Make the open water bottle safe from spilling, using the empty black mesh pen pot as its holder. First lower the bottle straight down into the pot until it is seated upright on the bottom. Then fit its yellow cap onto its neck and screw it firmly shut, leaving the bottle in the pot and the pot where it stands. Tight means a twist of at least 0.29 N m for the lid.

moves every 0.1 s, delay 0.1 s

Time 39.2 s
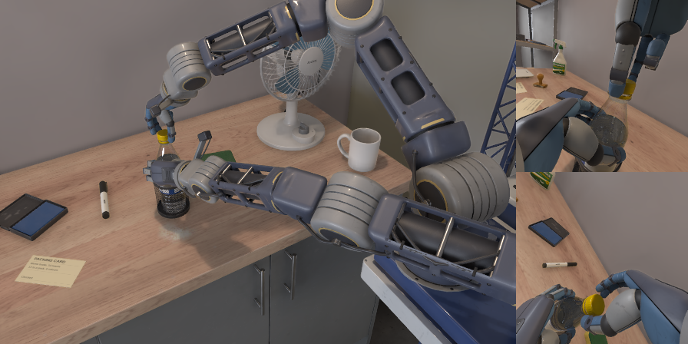C537 R448648482501600500422501563041t513512604i520566605m505566605r492534555e547577469 L448668482493547588600500508054t512493605i518428605m504426605r490428602e537626390

R501498499500460500500 Lt498476497
R502499501500461500500 L501500499
R502498501500461500500
R502498500500459500500
R502499499500456500500
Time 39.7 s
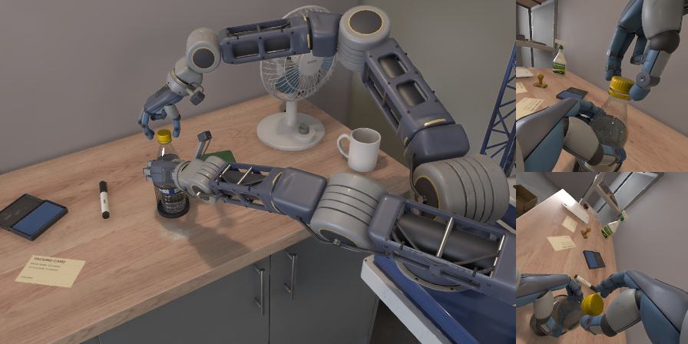C537 R447647482500600500400500491041t513512604i520566605m505566605r492534555e554596483 L448668482493547588600500508054t513493605i518428605m504426605r490428602e537626390

R502499500500454500500
R502500499500453500500t500501500i500499500m500499500e459518485
R502500499500457501500t500503500e458500476
R501497500501463501500t501509499i500496499m500496499r500500499
R501496500501476501500t500504500i500498500m500499500r500501500
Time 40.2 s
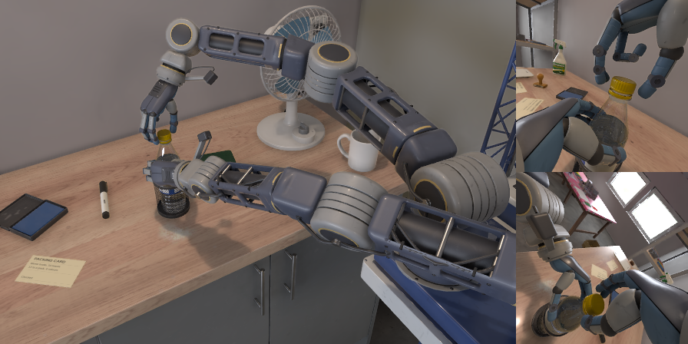C537 R448647482500600499446500416039t513514604i520565605m505565605r492534555e532610476 L448668482493547588600500508054t513493605i518428605m504426605r490428602e537626390

R502499499500490500500t500509499i500495500m500496500r500500498
Rt499497501i500500501m500500501r500500501 L502499500
R502499500501500500500t500497500i500499500
Rt500497500i500495500m500496500
Rm500495500
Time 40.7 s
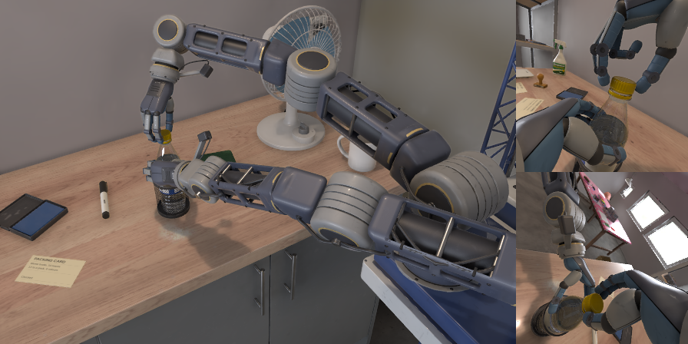C537 R448647482500600500460500408034t513516604i520562605m505563605r492534555e528611474 L448668482493547588600500508054t513493605i518428605m504426605r490428602e537626390

Ri500495500m500495500 Lt499476496
R501498500i500499500m500495500
Rm500495500
Rm500495500
Rt500504500i500497499m500499499
